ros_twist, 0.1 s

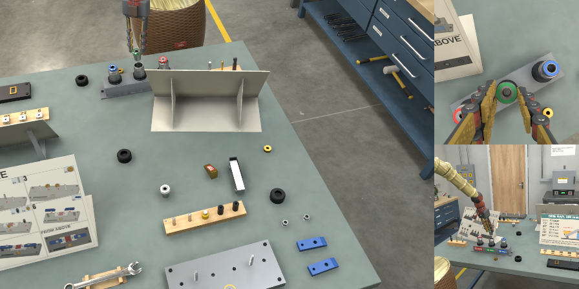R 498 -262 191, 29 -17 -94, -49 -87 1, 31. Base. Camera 1791 -471 1146, -59 26 -76, 36 93 4

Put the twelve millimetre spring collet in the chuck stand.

twist: {linear: {x: -0.001, y: -0.002, z: -0.006}, angular: {x: 0.00, y: 0.00, z: 0.00}}
gripper: {position: 0.021}
cmd_vel: {linear: {x: 0.000, y: 0.000}, angular: {z: 0.00}}
